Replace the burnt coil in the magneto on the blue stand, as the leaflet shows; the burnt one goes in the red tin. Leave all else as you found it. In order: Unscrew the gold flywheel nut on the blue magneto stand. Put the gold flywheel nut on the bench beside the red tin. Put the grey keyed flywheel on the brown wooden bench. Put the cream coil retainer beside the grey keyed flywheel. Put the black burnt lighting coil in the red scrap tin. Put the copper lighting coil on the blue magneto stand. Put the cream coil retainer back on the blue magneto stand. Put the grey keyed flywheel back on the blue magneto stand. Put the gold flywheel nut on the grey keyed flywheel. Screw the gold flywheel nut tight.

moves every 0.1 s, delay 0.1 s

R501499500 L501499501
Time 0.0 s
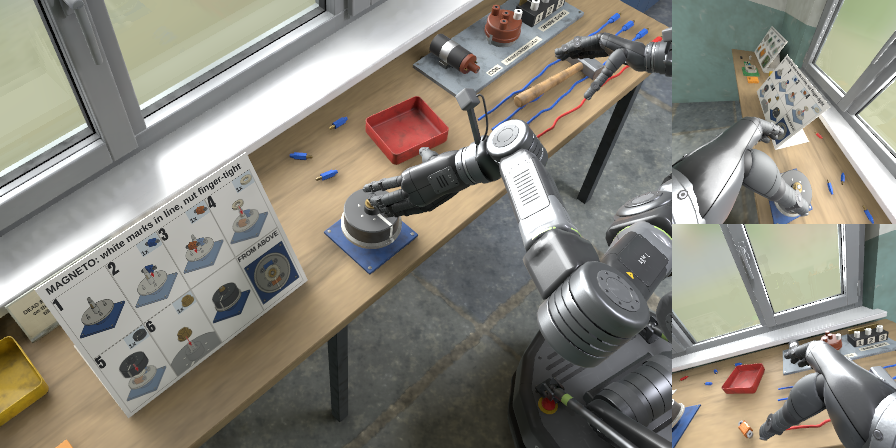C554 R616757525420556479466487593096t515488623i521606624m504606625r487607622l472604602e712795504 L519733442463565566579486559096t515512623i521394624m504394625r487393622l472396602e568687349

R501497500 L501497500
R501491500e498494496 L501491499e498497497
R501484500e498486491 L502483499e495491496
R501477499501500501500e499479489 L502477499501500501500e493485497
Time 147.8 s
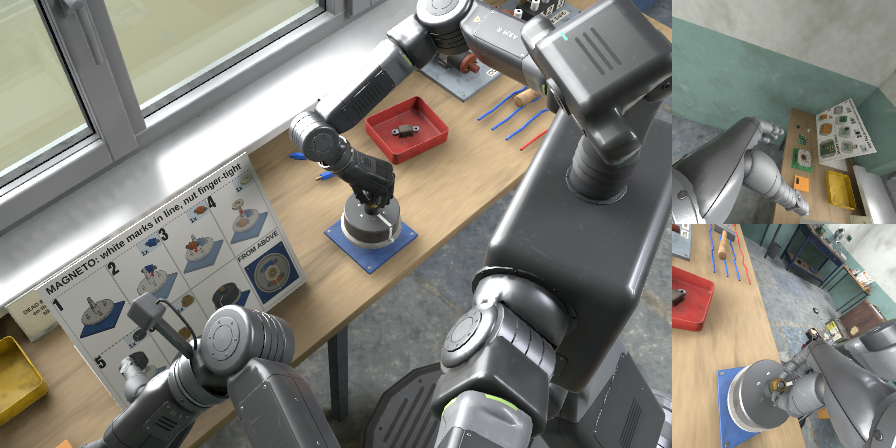C554 R510778463500600500600500499007t515531625i515564626m507543574r490541566l478539559e543697495 L428694324435565538539486591096t515512623i521394624m504394625r487393622l472396602e509657263

R501500501500538500500t501508497i502486497m500500497r500500497l501500497
R500500501500548501500t502511497
R500500501500552501500t502511497i502487497m500500497r500500497e532504520
R500500501500553500500t502512496i502486495m500500497r500500497l500500498
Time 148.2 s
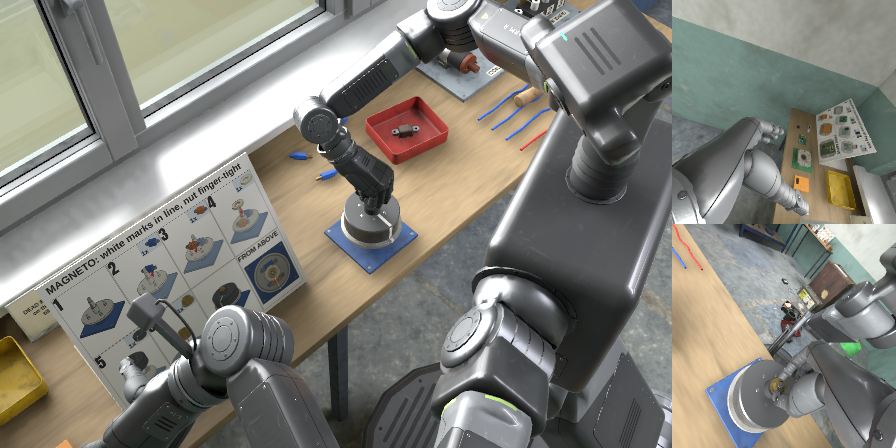C554 R511778463500600500588500453005t514532624i516561626m507543571r490540563l479539557e549698499 L428694324435565538539486591096t515512623i521394624m504394625r487393622l472396602e509657263

R500500501499554500500t503515496i502485495m500500497l500500498e539501520
R500501502500554501500t503516495i502484494m500500497r500500497l500501498
R500501502500554501500m500500497r500501497l501501498e546495518
R500501502500554501500
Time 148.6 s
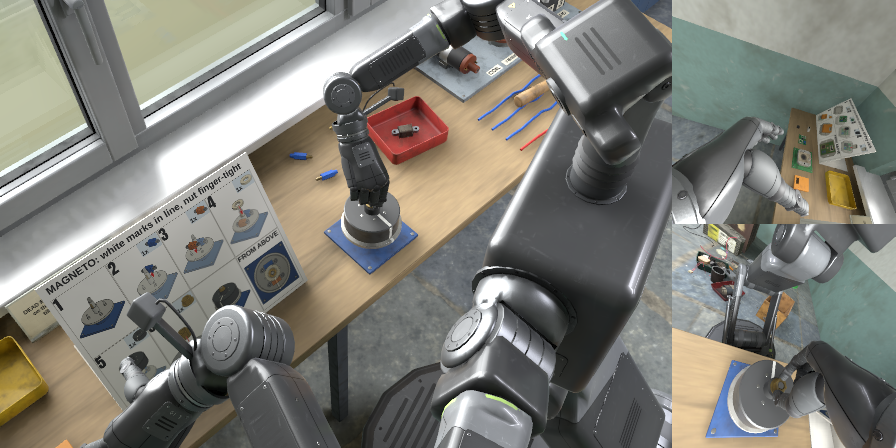C554 R511778463501600500530500405005t514532624i515560626m507543568r490540560l479540555e565699507 L428694324435565538539486591096t515512623i521394624m504394625r487393622l472396602e509657263

R500501502500552501500m500500497r500501497l500501498
R500500502500545501500e532490508
R500501502500537501500e518484505
R500501502500533500500i503483494m500501498r500501499l500501499
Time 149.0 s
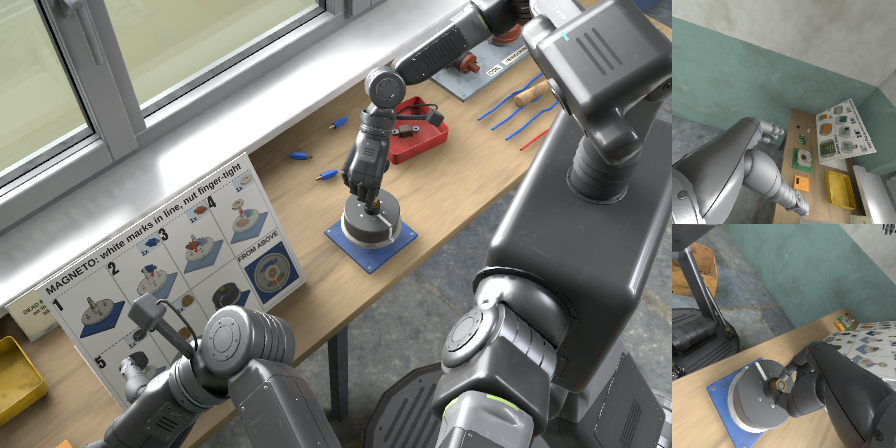C554 R511778463500600500458500409005t515532624i515561626m507544565r490541557l478541552e581696512 L428694324435565538539486591096t515512623i521394624m504394625r487393622l472396602e509657263

R501501502500531500500
R501501501500527500500e510499501
R501501501500525500500
R501501501501525500500
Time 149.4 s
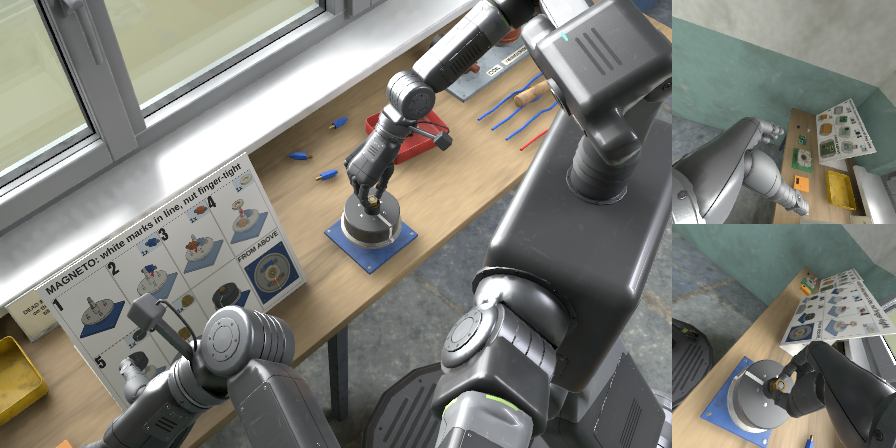C554 R510778463500600499423500437006t515532624i516560626m507545563r490542556l478542551e586691513 L428694324435565538539486591096t515512623i521394624m504394625r487393622l472396602e509657263

R501501501501528500500
R501501501501532500500
R501501501501535500500
R501501501501541500500
